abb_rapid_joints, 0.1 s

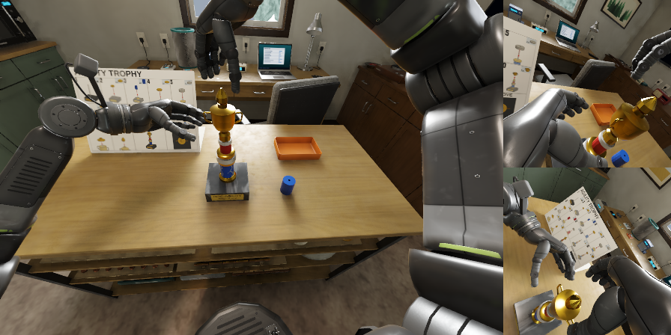R joints 131 33 -82 88 -83 84 -146, 522 -89 349, 0 0 -100, 90 44 0, 80, tips 15 -1 125, 21 94 125, 4 94 125, -12 95 122, -28 95 107. L joints 73 27 -42 93 92 -57 52, 550 -24 233, -33 -85 -40, -93 36 1, 84, tips 15 3 124, 21 -96 126, 4 -97 125, -12 -97 122, -27 -94 107. Torso joints 185. Base. Camera 157 -28 469, 65 -26 -71, -32 -95 5
T_ROB_R: MoveAbsJ [131.2,32.6,-82.0,88.1,-83.2,84.4,-146.2], vmax, fine, tool0;
T_ROB_R: g_MoveTo 80.0;
T_ROB_R: Set_thumb [14.8,-0.8,124.6];
T_ROB_R: Set_index [20.8,94.0,125.2];
T_ROB_R: Set_middle [4.0,94.3,125.2];
T_ROB_R: Set_ring [-12.4,94.6,121.7];
T_ROB_R: Set_little [-27.9,95.4,106.9];
T_ROB_L: MoveAbsJ [73.3,27.4,-41.9,92.5,91.8,-57.5,51.6], vmax, fine, tool0;
T_ROB_L: g_MoveTo 84.0;
T_ROB_L: Set_thumb [15.3,2.6,124.3];
T_ROB_L: Set_index [21.0,-96.2,125.6];
T_ROB_L: Set_middle [4.1,-96.6,125.2];
T_ROB_L: Set_ring [-12.4,-97.0,121.6];
T_ROB_L: Set_little [-26.9,-93.8,107.4];
Set_torso [185.1];
Set_base [0.0,0.0,0.0];

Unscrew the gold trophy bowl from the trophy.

T_ROB_R: MoveAbsJ [131.1,32.7,-82.0,88.2,-83.2,84.3,-146.1], vmax, fine, tool0;
T_ROB_R: g_MoveTo 80.2;
T_ROB_R: Set_thumb [14.8,-1.0,124.5];
T_ROB_R: Set_index [21.0,94.9,125.6];
T_ROB_R: Set_middle [4.1,95.1,125.2];
T_ROB_R: Set_ring [-12.5,94.4,121.7];
T_ROB_L: MoveAbsJ [71.1,26.4,-41.4,92.1,93.8,-55.1,49.7], vmax, fine, tool0;
T_ROB_L: g_MoveTo 83.8;
T_ROB_L: Set_thumb [15.4,2.9,124.2];
T_ROB_L: Set_index [21.0,-96.4,125.5];
T_ROB_L: Set_middle [4.1,-96.6,125.3];
T_ROB_L: Set_ring [-12.5,-96.8,121.6];
T_ROB_L: Set_little [-27.0,-97.3,106.0];
